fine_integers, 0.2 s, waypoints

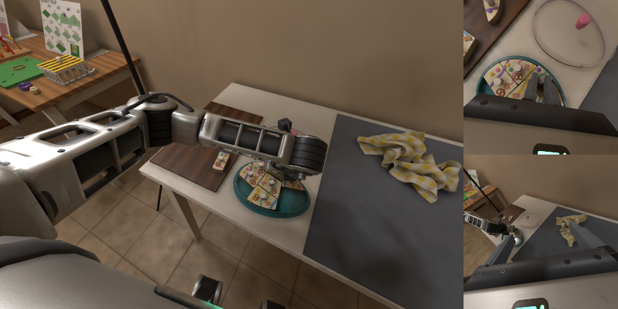R 325 -406 385, 75 49 -44, 54 -84 0, 110. L 461 -19 55, 52 13 -84, 24 -97 0, 14. Base. Head 17 49. Camera 114 22 476, 62 19 -76, 29 -96 0
32534,-40568,38493,-23419,-6886,-14568,11000,46081,-1868,5479,-29331,-3551,-8530,1386,0,0,0,2944,8601

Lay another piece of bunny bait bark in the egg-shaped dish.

32541,-40553,38494,-23418,-6887,-14570,11000,46080,-1866,4478,-29346,-3599,-8557,898,-1,0,-1,2932,8596
